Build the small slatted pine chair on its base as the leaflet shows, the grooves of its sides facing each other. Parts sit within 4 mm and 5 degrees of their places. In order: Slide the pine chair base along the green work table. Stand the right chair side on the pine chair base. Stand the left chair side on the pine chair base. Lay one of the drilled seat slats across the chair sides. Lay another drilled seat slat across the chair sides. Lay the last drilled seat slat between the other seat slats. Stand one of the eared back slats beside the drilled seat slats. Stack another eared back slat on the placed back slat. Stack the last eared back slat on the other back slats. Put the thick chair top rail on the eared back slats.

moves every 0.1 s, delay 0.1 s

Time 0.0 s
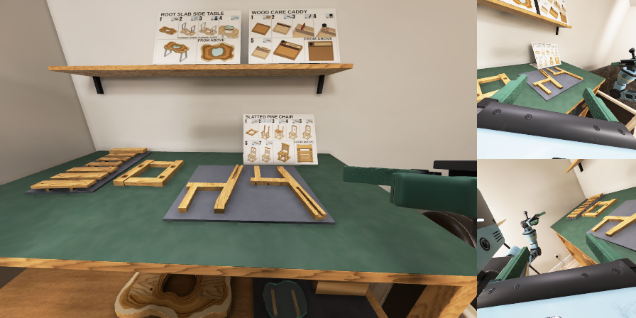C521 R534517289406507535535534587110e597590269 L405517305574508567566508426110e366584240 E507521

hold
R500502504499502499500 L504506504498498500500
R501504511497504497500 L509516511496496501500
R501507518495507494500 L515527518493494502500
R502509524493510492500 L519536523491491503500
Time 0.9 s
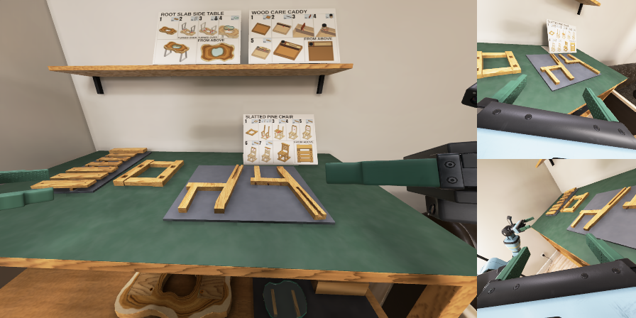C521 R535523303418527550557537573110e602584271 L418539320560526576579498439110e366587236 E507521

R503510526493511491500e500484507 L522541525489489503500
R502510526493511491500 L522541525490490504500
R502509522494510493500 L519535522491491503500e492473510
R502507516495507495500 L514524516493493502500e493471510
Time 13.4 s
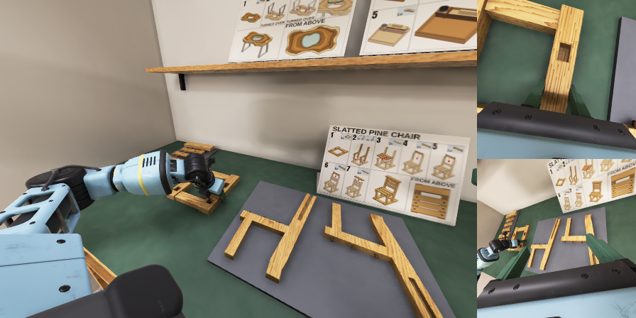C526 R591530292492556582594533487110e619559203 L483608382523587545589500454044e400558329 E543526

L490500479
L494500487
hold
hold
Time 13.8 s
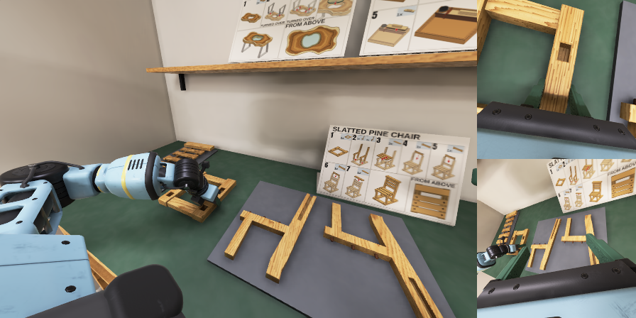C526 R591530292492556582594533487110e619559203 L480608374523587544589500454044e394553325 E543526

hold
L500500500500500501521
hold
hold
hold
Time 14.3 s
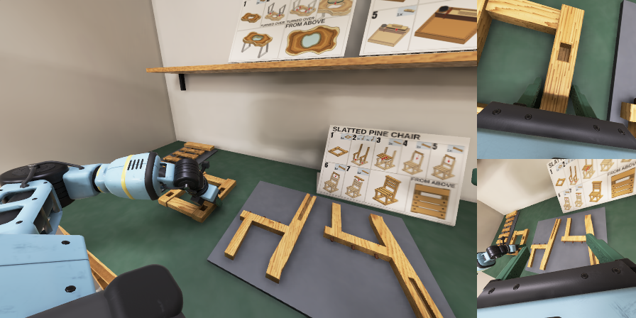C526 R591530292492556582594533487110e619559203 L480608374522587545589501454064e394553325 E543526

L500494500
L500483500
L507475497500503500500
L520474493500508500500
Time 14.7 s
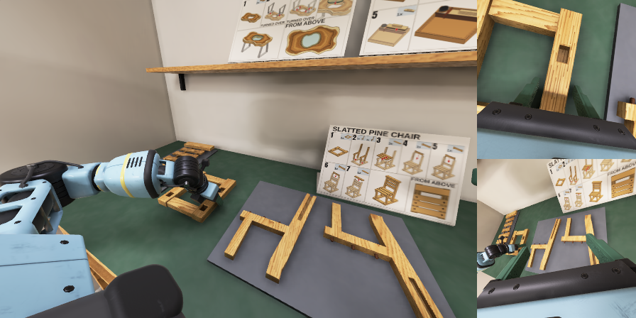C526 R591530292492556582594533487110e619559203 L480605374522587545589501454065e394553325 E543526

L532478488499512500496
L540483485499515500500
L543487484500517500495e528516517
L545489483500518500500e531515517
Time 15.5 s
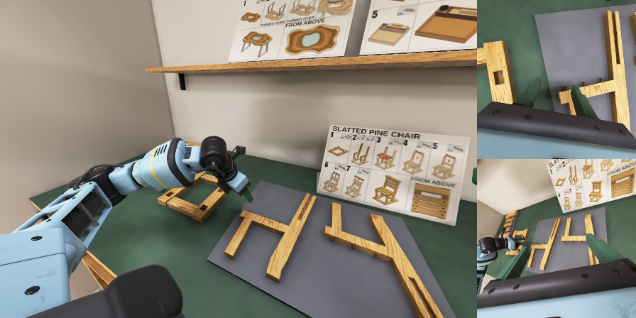C526 R591530292492556582594533487110e619559203 L512589362539587530561501421059e417563338 E543526

L543493483500517500497
L544494482500518499497
L543495482500517499500
L542497482500517500500
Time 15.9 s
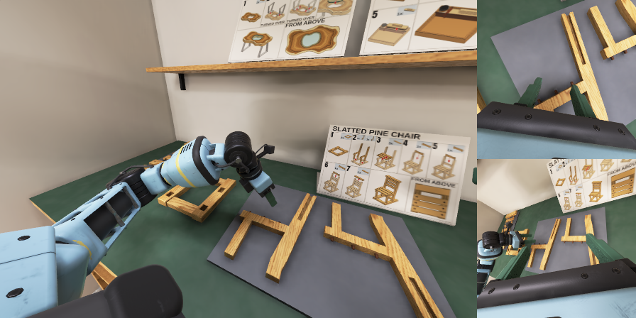C526 R591530292492556582594532487110e619559203 L531586354545587519538500407056e434566342 E543526

L543499482500517500500
L543500482500517500500
L543501482500517500500
L542503482500517499500
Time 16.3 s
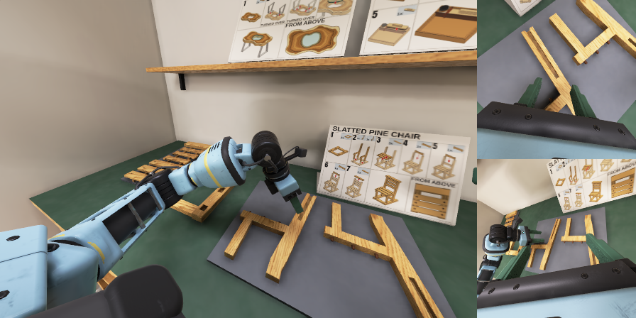C526 R591530292492556582594532487110e619559203 L550585346548587506512500401056e453568343 E543526

L542505482500517499500
L542506482500517500500
L542506482500517500500
L542506482500518500500
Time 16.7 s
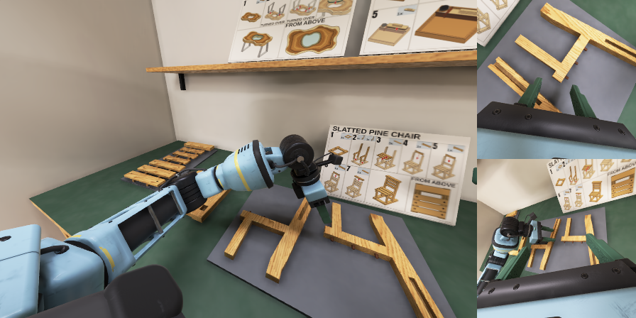C526 R591530292492556582594532487110e619559203 L569587338548587493486500401056e470568340 E543526

L541507482500517499500
L539506483500516499500
L534506485500514500500
L527504488500511500500
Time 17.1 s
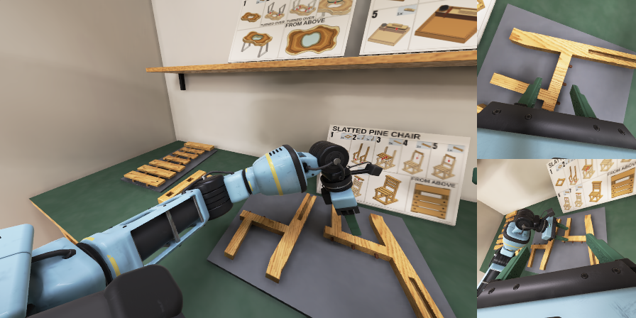C526 R591530292492556582594532487110e619559203 L587590330545587480461499408056e489565333 E543526

L517503493500507499500
hold
hold
hold
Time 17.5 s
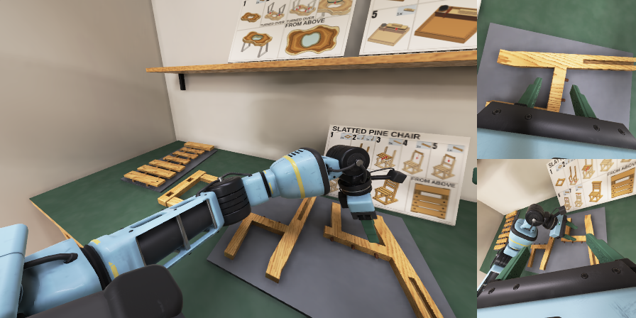C526 R591530292492556582594533487110e618559203 L595592327543587475450499413056e498563327 E543526

L500500500
L500504499
L498513497500499500500
L496520497
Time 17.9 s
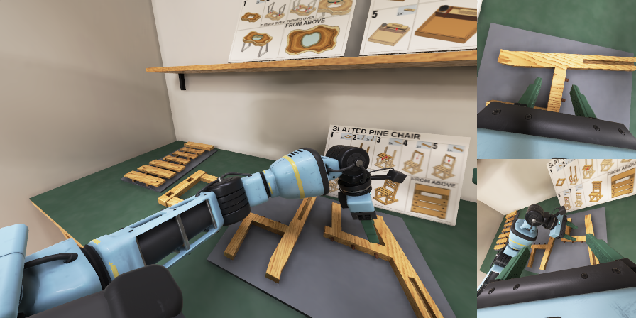C526 R591530292492556582594533487110e619559203 L594592327543587475450500413056e497563327 E543526

L497523497500499500500
L498522498
L499520500
L500514501
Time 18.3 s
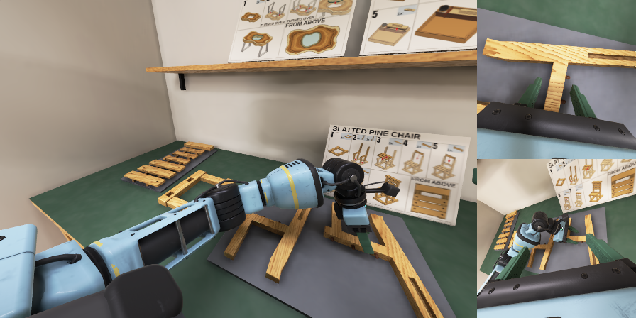C526 R591530292492556582594533487110e619559203 L593602325543587476452500412056e495569328 E543526

L500507500
hold
L500499500500500500460
L500500500500500500460
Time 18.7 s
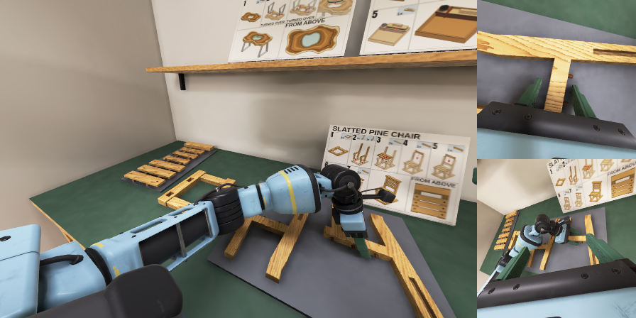C526 R591530292492556582594533487110e619559203 L593605325543587476452500412056e494571328 E543526

L500500500500500500460
L500500500500500500460
hold
hold
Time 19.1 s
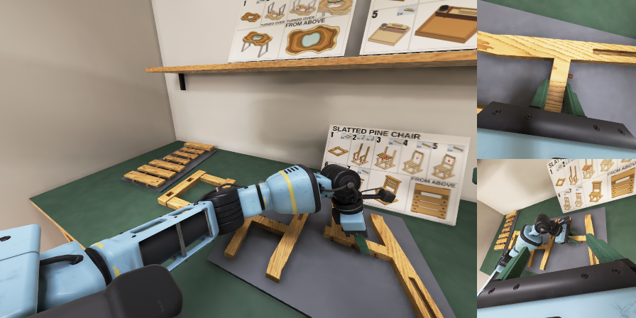C526 R591530292492556582594533487110e619559203 L593605325543587476452499412030e494571328 E543526

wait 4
L500487500
L499475500500499500500
L495466502498496498500
L489467505496492498500
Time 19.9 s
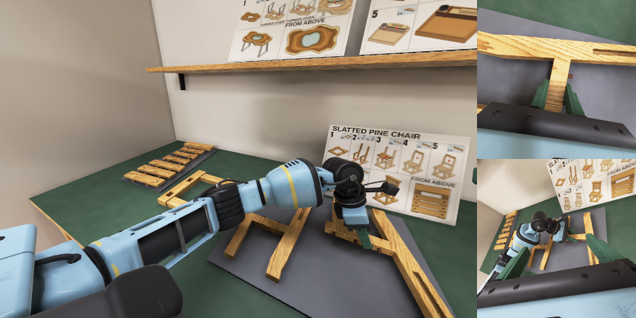C526 R591530292492556582594533487110e618559203 L593598325544587476453499412030e494568328 E543526

L483473507495488497500
L479481509494485496500
L478485510493484496500
L478486510493484496500
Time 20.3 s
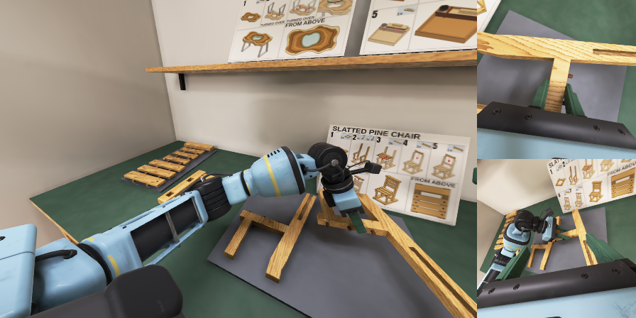C526 R591530292492556582594533487110e619559203 L585588329552583479471494404030e485567334 E543526

L478486510493484496500
L478486510493484496500
L479486510493484496500
L478487510493484496500
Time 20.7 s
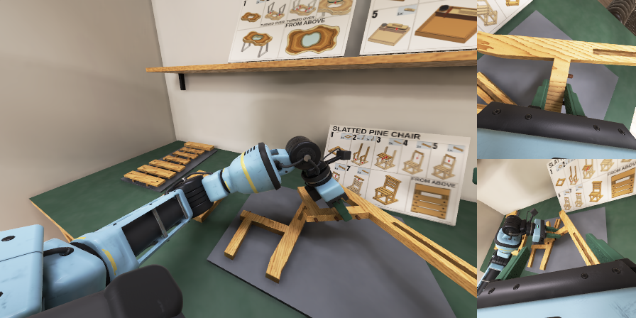C526 R591530292492556582594533487110e619559203 L575582333562577485496485401030e473570338 E543526

L477486510494484496500
L477486511494484496500
L476485511493484496500
L474486511493484496500
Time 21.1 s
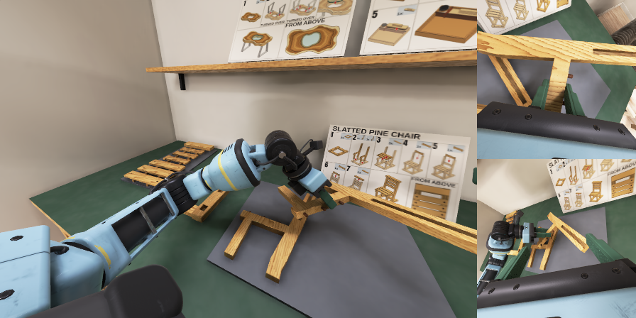C526 R591530292492556582594533487110e619559203 L565576338569572495519475405030e461571341 E543526

L473485511493485495500
L471485511493485494500
L469485511493485494500
L468484511493485494500
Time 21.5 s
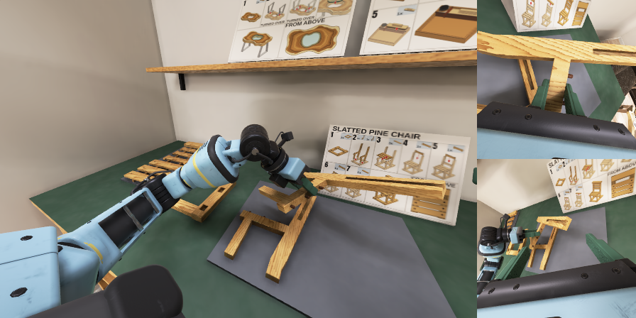C526 R591530292492556582594533487110e619559203 L553569343574567504539462416030e447571342 E543526

L466484512493485493500
L463484512493486492500
L460483512493487491500
L458483512493487490500
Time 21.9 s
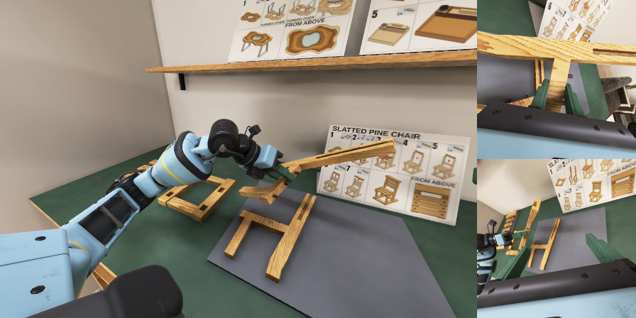C526 R591530292492556582594533487110e619559203 L537562348579559515551449431030e430570340 E543526

L455483512493488489500
L454483511494489489500
L460485509495490491500
L468487507496493493500
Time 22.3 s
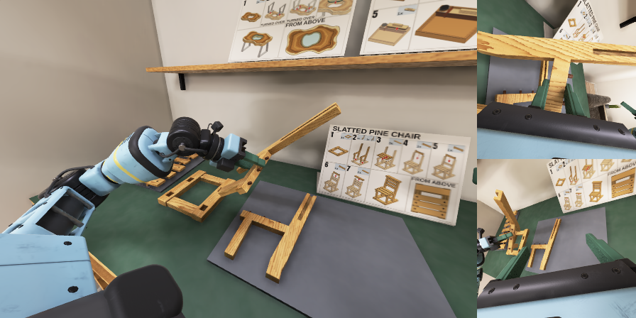C526 R591530292492556582594533487110e619559203 L518555353584548524553434447030e405562331 E543526

L472488506497494493500e458432462
L469488507496494492500e466437457
L460487512493492489500e471453453
L459489515491493488500
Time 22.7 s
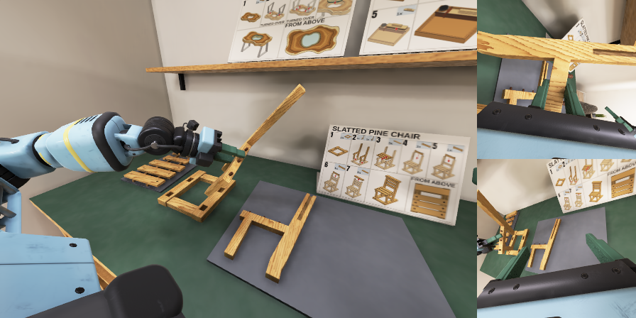C526 R591530292492556582594533487110e618559203 L504550356587540529549424457030e386536315 E543526

L466494517491497488500
L475500517490501488500e488523490
L483504516488503487500e495525499
L487506516488505487500
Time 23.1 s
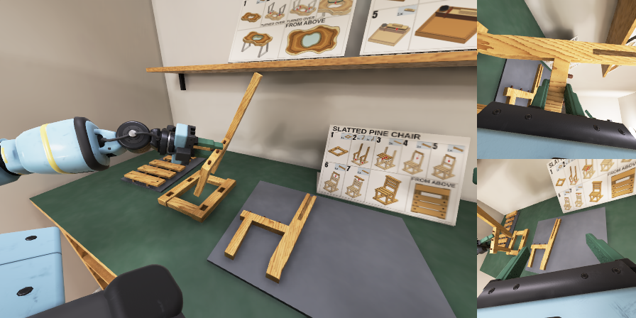C526 R591530292492556582594533487110e619559203 L490548364592528528535411472030e377536303 E543526

L490508515489507488500
L491508515489508488500
L491508516488507488500
L491509516489507488500
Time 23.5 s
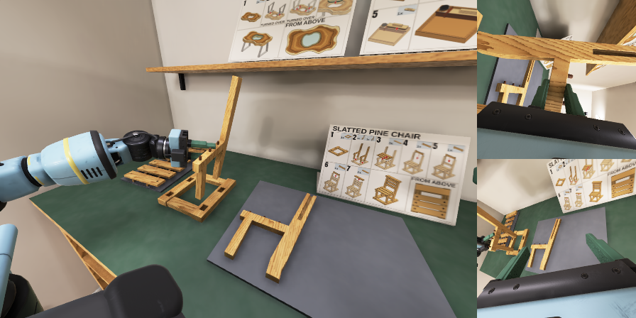C526 R591530292492556582594533487110e619559203 L485552371598514514516402486030e378546306 E543526

L491513514490506489500
L493516512492505491500
L496519507496503494500
L499519502
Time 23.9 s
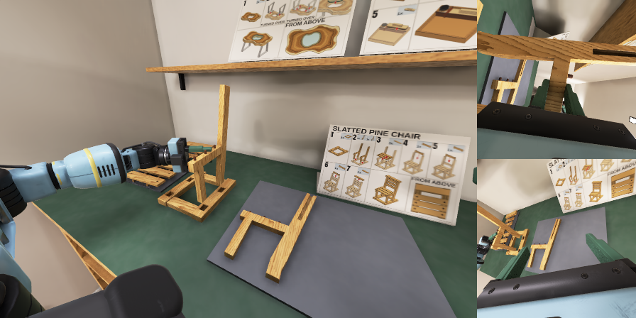C526 R591530292492556582594533487110e619559203 L482558376600500505500400499030e381549311 E543526

L501511499
L500503499
hold
hold
hold
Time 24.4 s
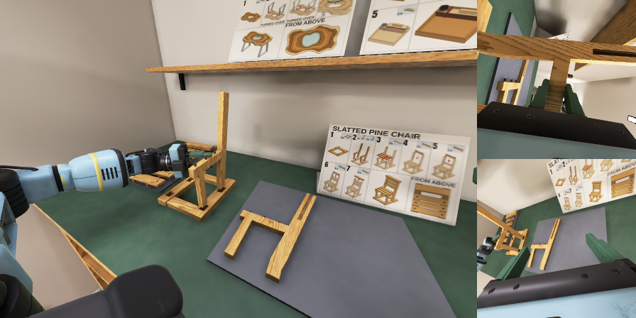C526 R591530292492556582594533487110e619559203 L482562376600500505500400500030e382550312 E543526

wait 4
L501502500
L501504500499500500500
L500505501
L500505501
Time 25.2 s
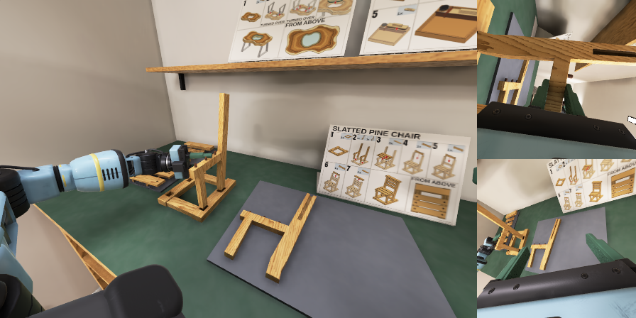C526 R591530292492556582594533487110e619559203 L482564376600500505500400501030e382550312 E543526

L500505500
L500505500
L500505500
L500505500
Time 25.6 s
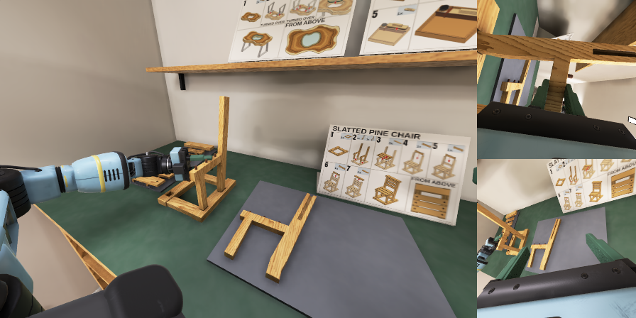C526 R591530292492556582594533487110e619559203 L482566377600500505500400501030e382550313 E543526

L500504500
L500504500
L500505499
L500505499
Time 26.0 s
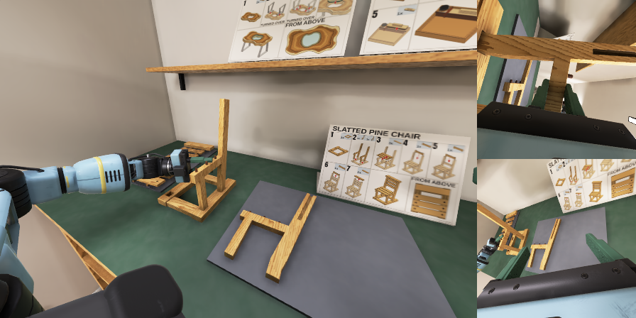C526 R591530292492556582594533487110e619559203 L482568377600500505500400501030e383550313 E543526

L500505500
L500505500
L500504500
L500504500
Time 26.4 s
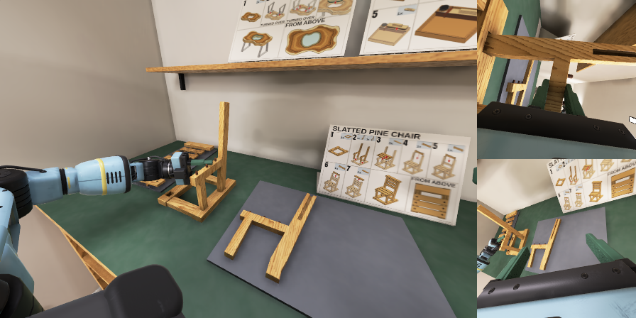C526 R591530292492556582594533487110e619559203 L482570377600500505500400501030e383550314 E543526

hold
hold
L500500500
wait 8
L500500500500500500516
hold
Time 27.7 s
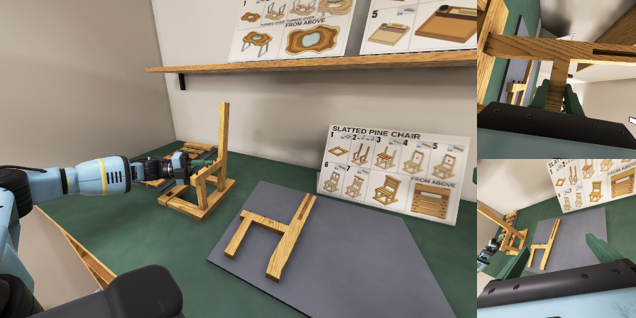C526 R591530292492556582594533487110e619559203 L482570377600500505500400501030e383550314 E543526

hold
hold
L497501500
L489502499
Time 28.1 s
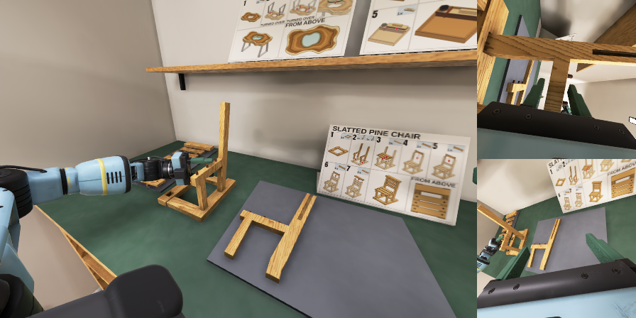C526 R591530292492556582594533487110e619559203 L482570377600500505500400501046e383550314 E543526

L481503498
L477502498
L477501499
L479500499
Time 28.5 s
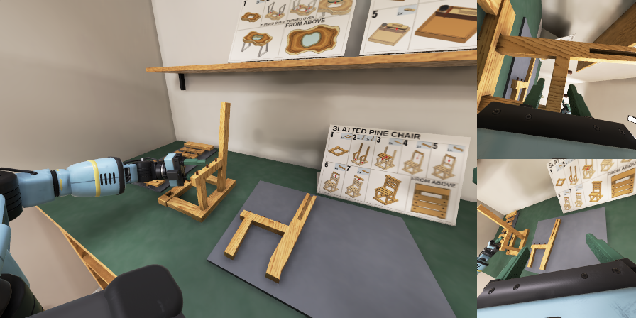C526 R591530292492556582594533487110e619559203 L475571376600500505500400501046e381550310 E543526

L484500499
hold
hold
hold
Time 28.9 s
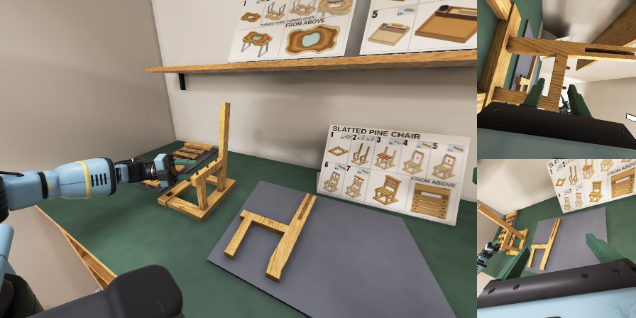C526 R591530292492556582594533487110e619559203 L468571376600500505500400501046e379549308 E543526

L500500500
B499501502
B493504513
B484508530
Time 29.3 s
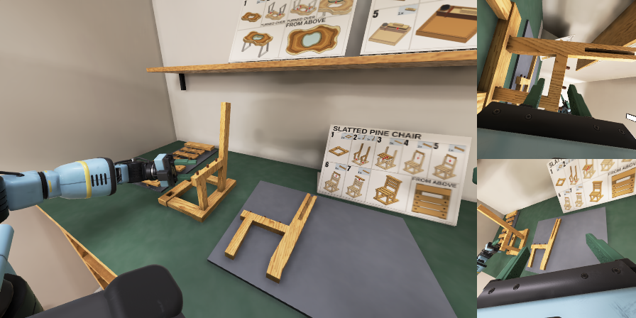C526 R591530292492556582594533487110e618559203 L468571376600500505500400501046e379549308 E543526

B475512547
L496499499501499500500 B469515558
B467516562
L500499500500500500500 B469514557
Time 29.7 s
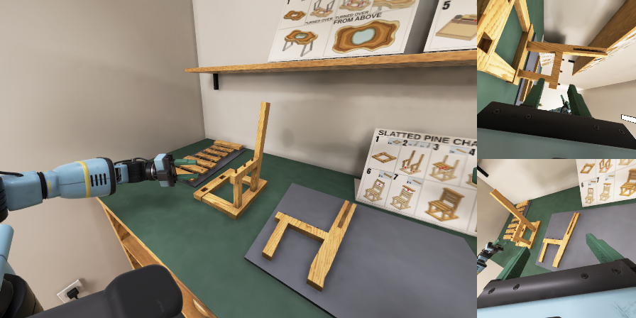C526 R591530292492556582594533487110e621559200 L468571376600500505500400500046e383549310 E543526

B475512546
B485508529
B495503511
L504501501
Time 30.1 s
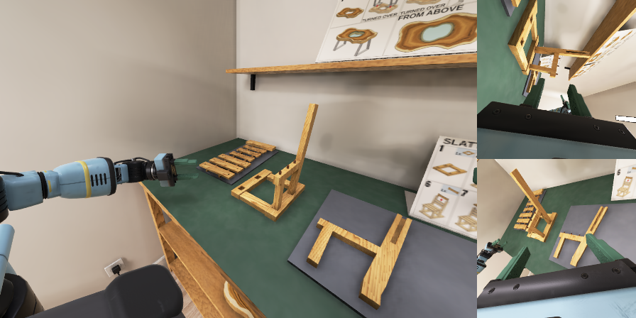C526 R591529292493556582594532487110e620559203 L468571376600500505500400500046e380549308 E543526

hold
hold
hold
hold
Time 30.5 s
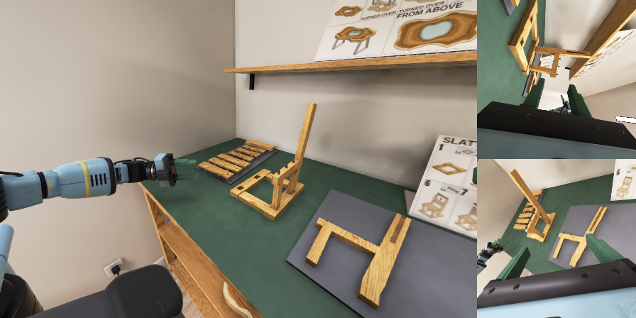C526 R591530292492556582594533487110e619559203 L468571376600500505500400500046e378549308 E543526

hold
hold
hold
R495510506498502499493
R491521513495505499482
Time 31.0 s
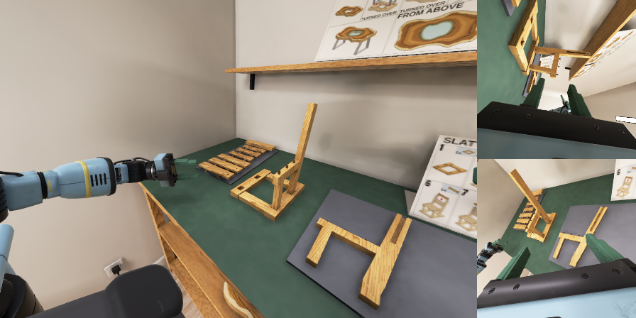C526 R591530292492556582594533487110e619559203 L468571376600500505500400500046e378549307 E543526

R487530518493507499500
R484535521491508498483
R483539523490509498500
R482539524490510498489
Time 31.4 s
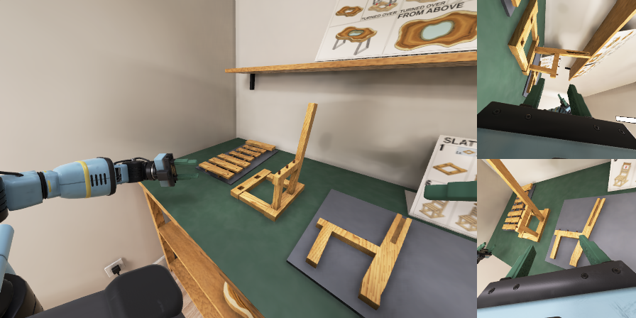C526 R586542299501564577592528475079e616560210 L468571376600500505500400500046e378549307 E543526

R482540524490510497500
R482540523490509497488
R482540523491509498500
R482539523491509498500
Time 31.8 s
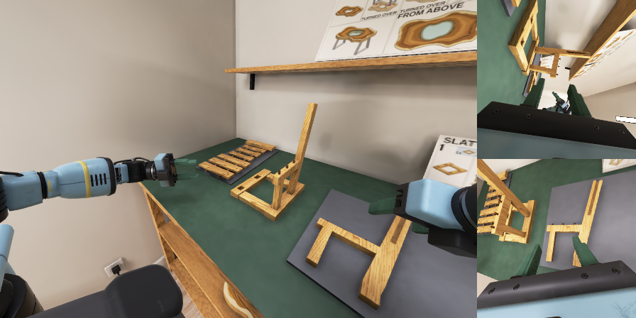C526 R578560310515575565588519458056e608561222 L468571376600500505500400500046e378549307 E543526

R482539522490509498500
R482538522490509498500
R482538522491509498500
R482536521491508497500e473496524
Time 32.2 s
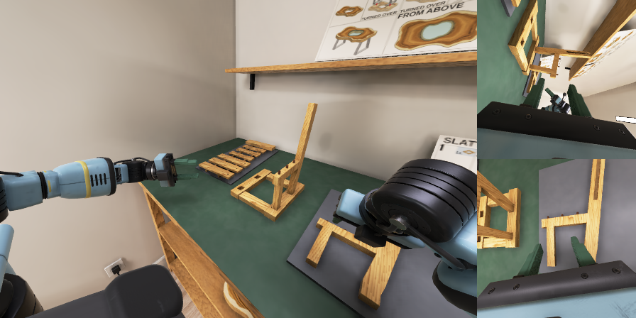C526 R570577320525583550582510443056e597563235 L468571376600500505500400500046e378549307 E543526

R485528516493507498500e477492520
R490519511495505499500
R495510506
hold
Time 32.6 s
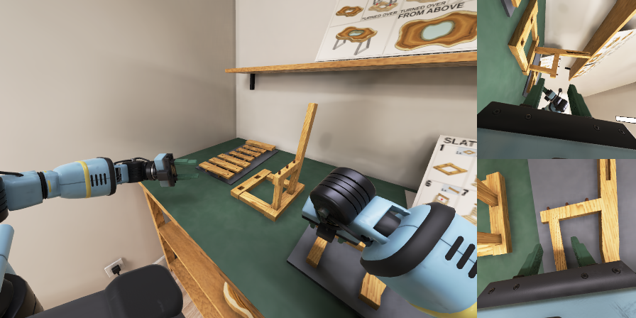C526 R564590327533587538575500434056e587562244 L468571376600500505500400500046e378549307 E543526

hold
R503508502500501500500
R506517505500502499500
R505521505
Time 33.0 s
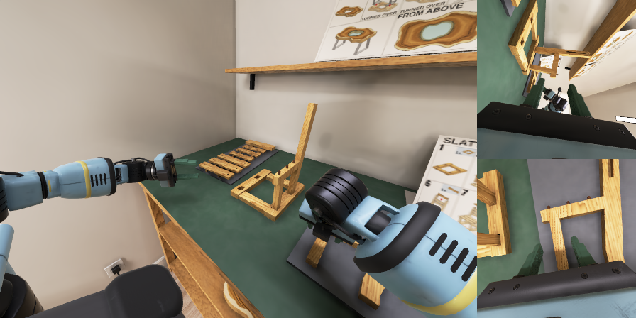C526 R565592328533587537575500433056e586563244 L468571376600500505500400500046e378549308 E543526

R503522503501501500500
R502520502
R501517501
R500510500
